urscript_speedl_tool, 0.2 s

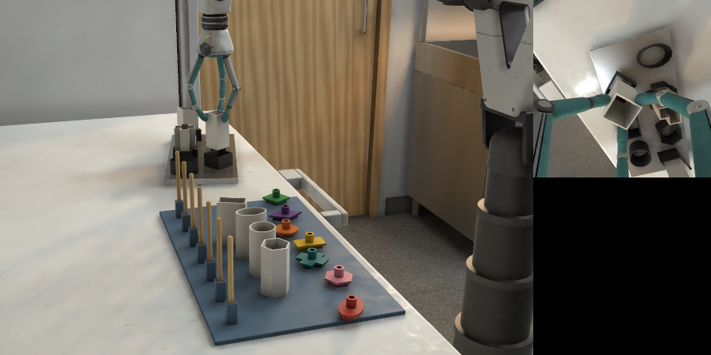R -115 426 1600, 0 100 1, -75 0 66, 40, tips 0 -24 199, 23 14 199, -24 15 199. Base. Camera 1425, 0 34 94, 100 0 0

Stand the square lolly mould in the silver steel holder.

speedl(in_tool([0.002, -0.016, 0.042, -0.06, 0.06, -0.05]), a=5)
rq_move(217)
set_thumb([0.000, 0.000, 0.000])
set_index([0.000, 0.000, 0.000])
set_middle([0.000, 0.000, 0.000])
set_base([0.000, 0.000, 0.00])
